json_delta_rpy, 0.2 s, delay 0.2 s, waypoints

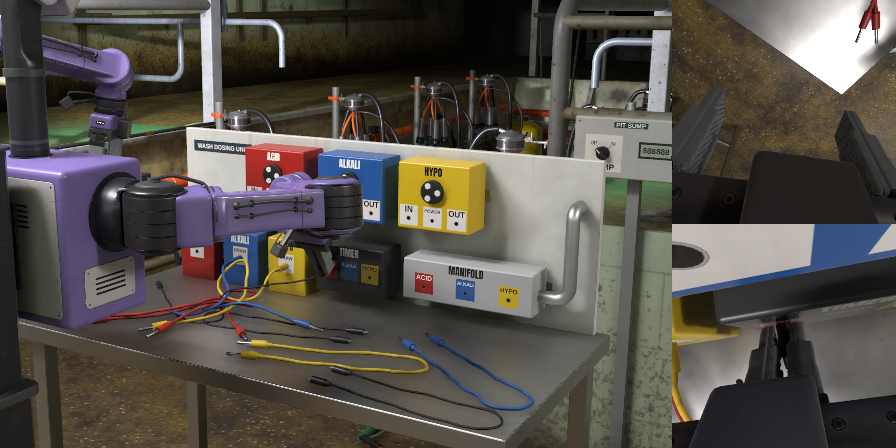R 652 -177 86, 55 0 -83, 1 -100 0, 11. L 438 233 283, -6 13 -99, -91 -42 0, 94. Base. Camera -995 -1214 610, 83 51 -22, 52 -85 0

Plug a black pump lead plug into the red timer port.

{"right": {"position": {"x": 13.2, "y": -1.2, "z": -0.3}, "rotation": {"roll": -0.2, "pitch": -1.3, "yaw": 0.1}, "grip": 0.00}, "left": {"position": {"x": -2.4, "y": -0.1, "z": 1.1}, "rotation": {"roll": 0.2, "pitch": 0.0, "yaw": 0.4}}, "base": {"forward": -0.1, "left": 0.0, "turn_left": 0.0}}
